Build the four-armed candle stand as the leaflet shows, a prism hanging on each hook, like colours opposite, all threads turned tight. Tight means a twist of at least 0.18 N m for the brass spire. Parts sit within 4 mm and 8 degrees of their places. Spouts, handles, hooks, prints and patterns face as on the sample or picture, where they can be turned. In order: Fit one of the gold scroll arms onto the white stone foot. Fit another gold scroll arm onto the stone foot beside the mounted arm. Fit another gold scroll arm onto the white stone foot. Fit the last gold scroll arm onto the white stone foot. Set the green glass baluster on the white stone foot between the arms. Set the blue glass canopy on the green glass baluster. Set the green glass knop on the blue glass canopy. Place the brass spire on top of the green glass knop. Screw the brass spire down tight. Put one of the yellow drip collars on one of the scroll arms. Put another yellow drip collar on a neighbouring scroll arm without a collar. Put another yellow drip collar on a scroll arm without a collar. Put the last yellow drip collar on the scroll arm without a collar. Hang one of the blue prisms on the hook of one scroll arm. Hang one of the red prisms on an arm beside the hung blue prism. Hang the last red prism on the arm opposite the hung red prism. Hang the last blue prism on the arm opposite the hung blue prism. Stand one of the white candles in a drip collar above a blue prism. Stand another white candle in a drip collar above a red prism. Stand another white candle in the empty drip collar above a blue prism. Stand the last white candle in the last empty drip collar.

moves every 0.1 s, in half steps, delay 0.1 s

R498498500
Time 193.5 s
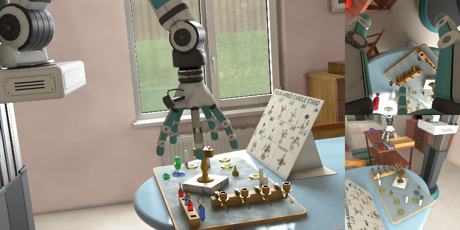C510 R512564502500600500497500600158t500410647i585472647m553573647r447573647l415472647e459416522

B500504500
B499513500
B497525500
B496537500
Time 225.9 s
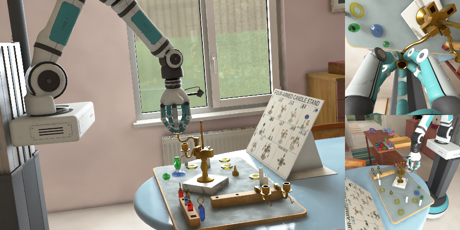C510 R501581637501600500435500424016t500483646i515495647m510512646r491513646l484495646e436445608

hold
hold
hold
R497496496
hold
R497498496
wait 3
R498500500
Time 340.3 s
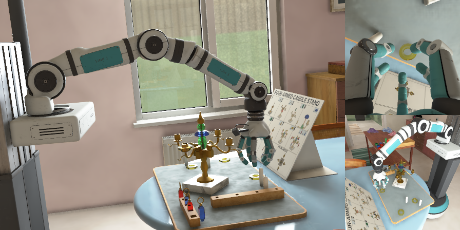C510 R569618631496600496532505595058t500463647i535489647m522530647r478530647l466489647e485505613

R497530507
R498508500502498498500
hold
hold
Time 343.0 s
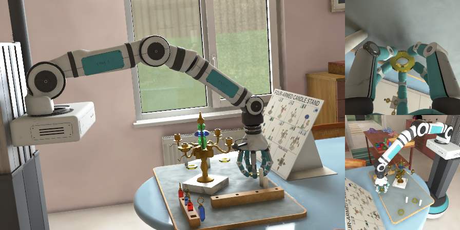C510 R569625634500600500525500597043t500471646i528491646m517524646r482524646l472491646e485504613

R476402488
R467404471498500500500
R465406457498500498500
R466408451
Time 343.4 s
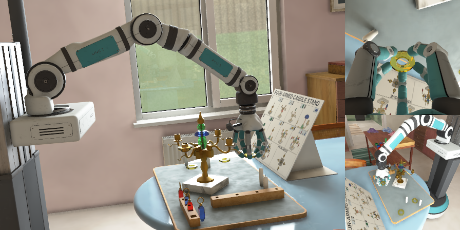C510 R563604630501600500525500597043t500471646i528491646m517524646r482524646l472491646e478483610

R467410445
R464414443
R460426442500500502500
R457442444503502504500
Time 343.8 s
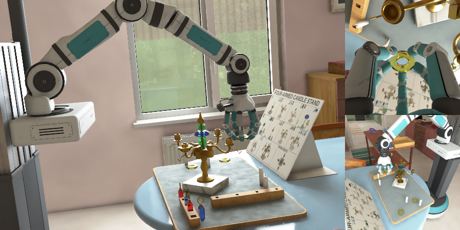C510 R557587620502600500525500597043t500471646i528491646m517524646r482524646l472491646e470470605

R455466449503502506500
R456488452503502506500
R466506463501504504500
R476516476501504504500
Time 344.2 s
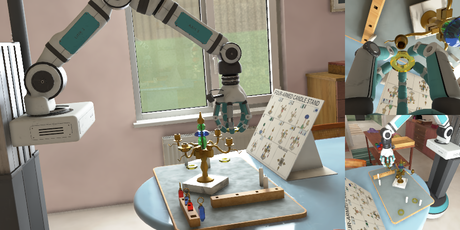C510 R547580609499600502526499596043t500471646i528491646m517524646r482524646l472491646e463461599

R488512488
R495504495t500506498i491503496m495491496
hold
hold
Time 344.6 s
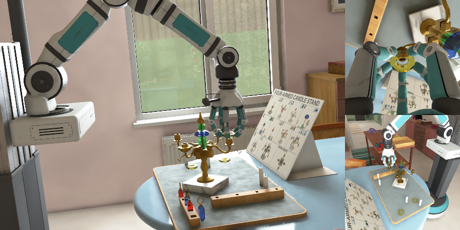C510 R544582606497600502528499596043t500471646i528491646m518524646r483524646l472491646e462461598

R498502498
R495504497
R495508497502500500500
R497510496
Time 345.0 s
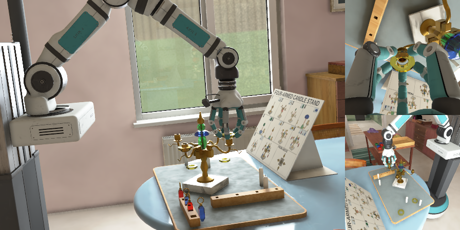C510 R544583606497600502528499596043t500471646i528490646m518524646r483524646l472491646e463461597

R498514498
R498516498
R496518499
R496516499500500498500
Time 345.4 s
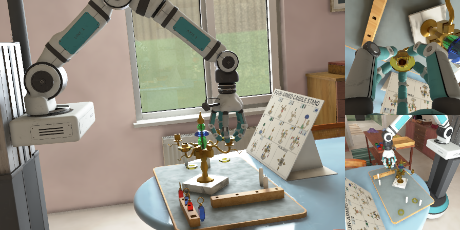C510 R543587606497600503528498596043t500471646i528490646m518524646r483524646l472491646e464462597

R498510498
hold
hold
hold
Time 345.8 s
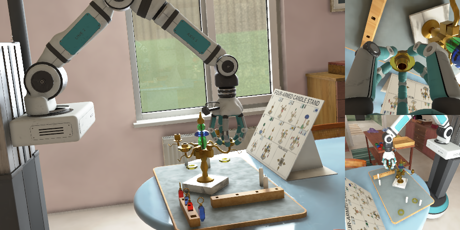C510 R543589606498600503528498596044t500471646i528490646m518524646r483524646l472491646e465463598

Rt500503499i496502498m497496498r503497498l504502498
Rt500501500i499500500m500499500r500499500l501500500
Rt500499500i501500500m500501500r500501500l499500500
Rr500501500
Rt500499500i501500500m501501500r500501500l499500500
Rt500499500r499501500
Rt500496500i504499500m503503500r498503500l496499500
hold
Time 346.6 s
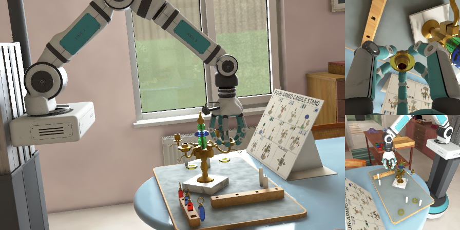C510 R543589606498600503528498596048t500468647i530490647m519526647r481526647l470490647e465463598

Rl497499500
Rr499501500
Rt500499500
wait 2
R498476500t500499500i502500500m500501500r499501500l499499500
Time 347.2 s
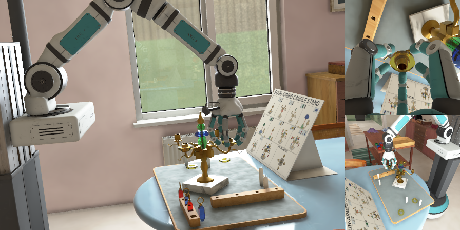C510 R543589606498600503528498596055t500464647i533489647m521529647r479529647l467489647e465463598

R498454502
R501450516i501500500
R504460536l499500500
R510470561
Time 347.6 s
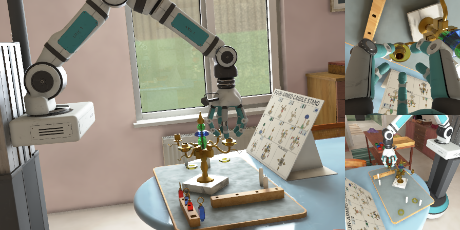C510 R544581609498600503528498596057t500464647i535489647m521529647r479529647l466489647e462460598

R511478581
R509488594
R508496598
R508504598
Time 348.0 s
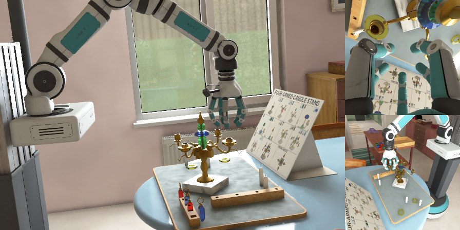C510 R547577630498600502528499596057t500464647i535489647m521529647r479529647l465489647e463462608

R508510598
R506518598500498500500
R504528597500498498500
R503540591499498496500
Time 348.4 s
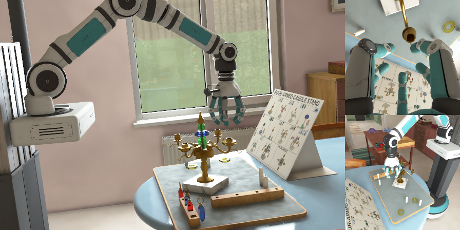C510 R549581650498600501527499596057t500464647i535489647m521529647r479529647l465489647e465468615

R500550585
R497560580500498498500
R494566574500498498500
R493570570
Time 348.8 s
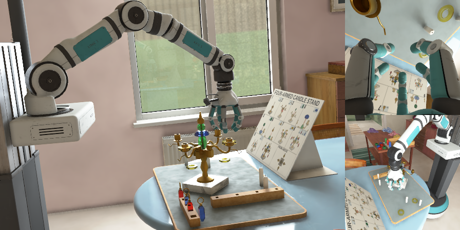C510 R549593669499600500526500597057t500464647i535489647m521529647r479530647l465489647e469479626

R492572566
R492574564
R492576564502498498500
R495574559
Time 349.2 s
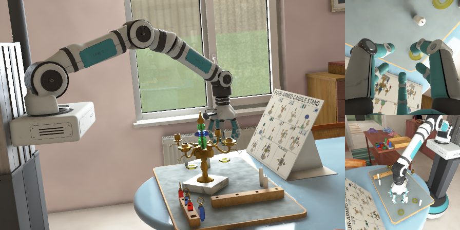C510 R548610684499600500526500597057t500464647i535489647m521529647r479530647l465489647e472494636

R496568553
R497556543
R495542533
R497522517
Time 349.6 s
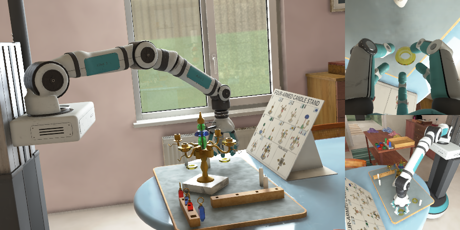C510 R548624695500600500525500597057t500464647i535489647m521529647r479530647l465489647e473513642

hold
hold
R498496498
R498500498
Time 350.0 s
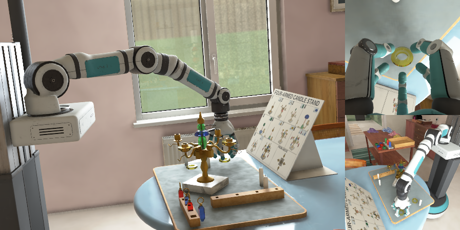C510 R548626697500600500525499597057t500464647i535489647m521529647r479530647l465489647e473517643

R500508498
R502518498
R502520498
R498518498
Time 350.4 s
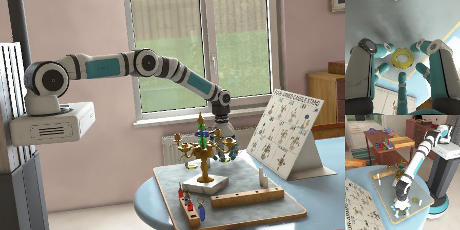C510 R548629697500600500525500597057t500464647i535489647m521529647r479530647l465489647e473520643

hold
hold
Rt500502500i498500500m499498500r501498500l502500500
Rt500505500i495501500m497496500r503496500l505501500
Rr503496500
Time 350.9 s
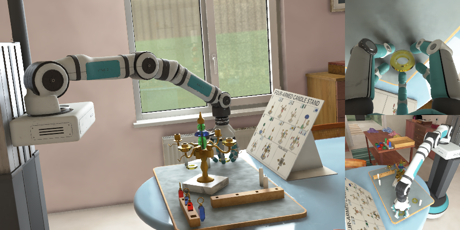C510 R548630697500600500525500597053t500465647i533489647m520528647r480528647l467489647e473522644

R498502498500500500500t500505500i495502500m497496500r503496500l505502500
Rt500505500i495502500m497496500r503496500l505502500
Rt500505500i495502500m497496500r503496500l505502500
Rt500501499i499501499m499499499r501499499l501501499
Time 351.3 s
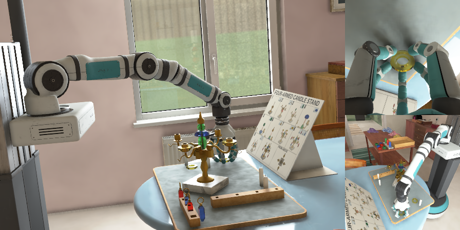C510 R548630697500600500525500597045t500470647i529490647m518525647r482525647l471490647e473523644

Rt500504498i494502497m496495497r504495497l506502497
Rt500507496i490503495m494491495r506491495l510503495
Rt500507497i491503496m494492496r506492496l509503496
R498496498i491503497
R497482496
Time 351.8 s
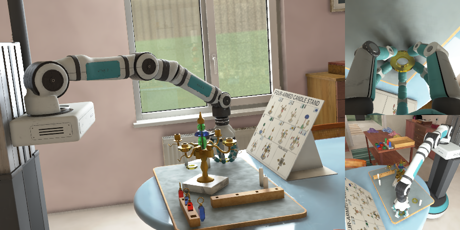C510 R548631697500600500525500597043t500470646i528491646m517524646r483524646l472491646e473523644

R496460490500502500500
R496438472498504500500
R493424455498506500500
R490420441498508502500
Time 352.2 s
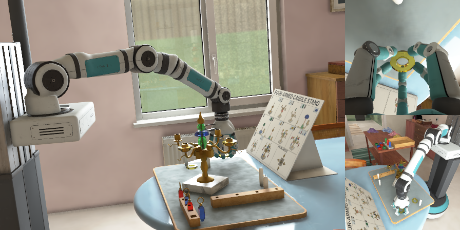C510 R548622693500600499527501596043t500470646i528491646m517524646r483524646l472491646e473507641

R491420433496508503500
R491422431496506503500
R489420431496506503500
R489418433496506503500
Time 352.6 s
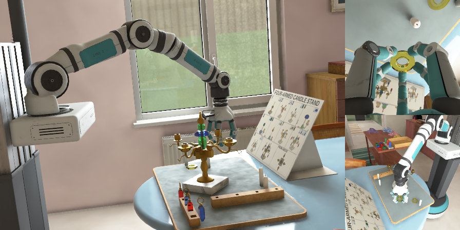C510 R546607681499600498532502595043t500470646i528491646m517524646r483524646l472491646e471492636

R489416433
R487418433498502500500
R485424434498502500500
R483438432
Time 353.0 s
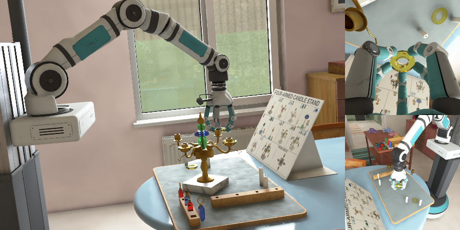C510 R543589666498600497535504594043t500470646i528491646m517524646r483524646l472491646e466475627

R483456430
R481476432500498500500
R484492438502496500500
R486508454
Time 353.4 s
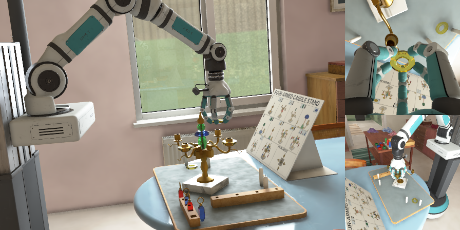C510 R540579652498600497535504594043t500470646i528491646m517524646r483524646l472491646e460464618

R491518469500498500500
R495514485
hold
hold
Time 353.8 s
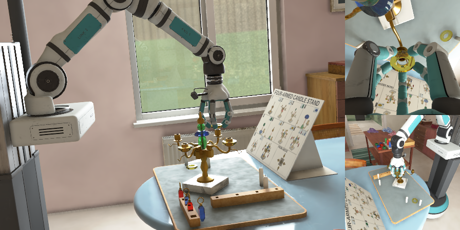C510 R538582644498600497533503594043t500470646i528491646m517524646r483524646l472491646e460462615

hold
R497500496500500502500
R497502494
R497506496
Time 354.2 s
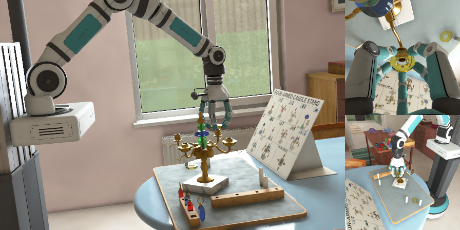C510 R538583644497600497533504594043t500470646i528491646m517524646r483524646l472491646e460463615

R498510498
R497514496
R497516496
R497518496
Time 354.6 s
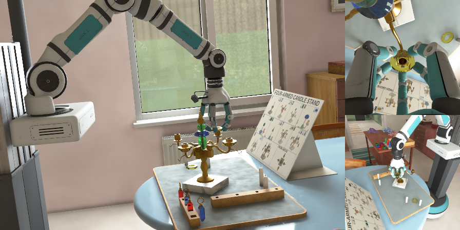C510 R538585644497600497533504594043t500470646i528491646m517524646r483524646l472491646e461463616

R497518496
hold
R498500498
R498498498
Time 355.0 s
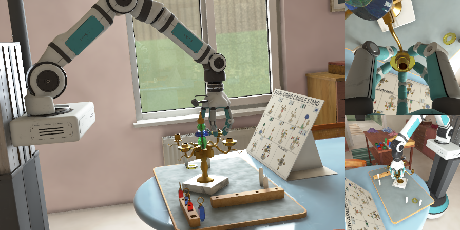C510 R538589644497600497533504594043t500470646i528491646m517524646r483524646l472491646e463465616

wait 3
Rt500503499i495501498m497496499r502496499l504501499
Rt500501500i499500500m500499500r500499500l501500500
Rt500499500i501500500m500501500r500501500l499500500
Rm500501500
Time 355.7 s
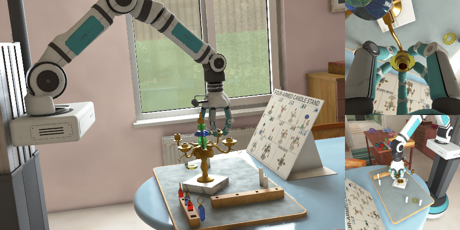C510 R538589644497600497533504594045t500470646i529491647m518525647r482525647l471491646e463465616

Rt500499500i501500500m501501500r500501500l499500500
Rt500499500i501499500r499501500
Rt500497500i503499500m502502500r498503500l497499500
hold
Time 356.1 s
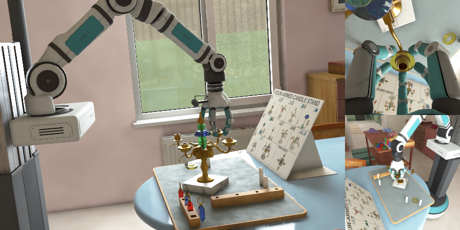C510 R538589644497600497533504594049t500468646i531490647m519526647r481527647l469490646e463465616

Ri503499500
Rt500498500m501502500r499501500l498499500
hold
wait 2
R498476500t500499500i501500500m501501500r499501500l499500500
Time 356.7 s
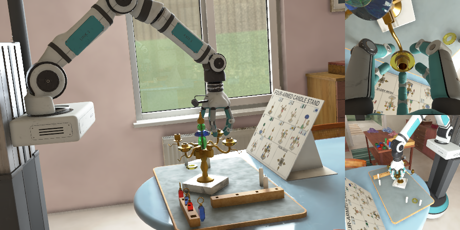C510 R538589644497600497533504594055t500465646i533489647m521529647r480529647l466489646e463465616

R497456505
R493454521500502500500t500499500
R488468538500504500500
R482486554500506500500i501500500
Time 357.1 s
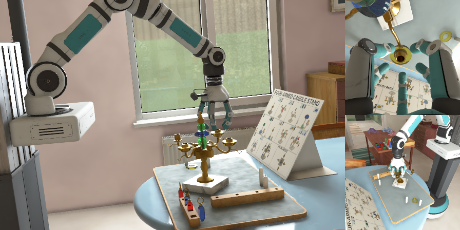C510 R537582646497600497533504594057t500464646i534489647m521530647r479529647l466489647e460462616

R476504563500508500500
R466528568500510498500
R460548567502514498500
R455566562502516500500
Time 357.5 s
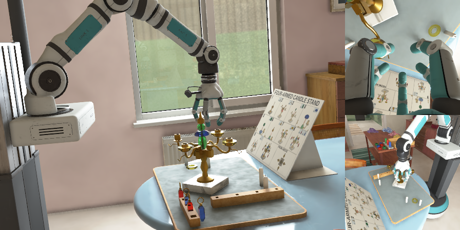C510 R531585662498600497540504591057t500463646i535489647m521530647r479529647l466489647e458465625

R452574556502518500500
R450578553502518498500
R449578549504520497500
R450576543504522497500
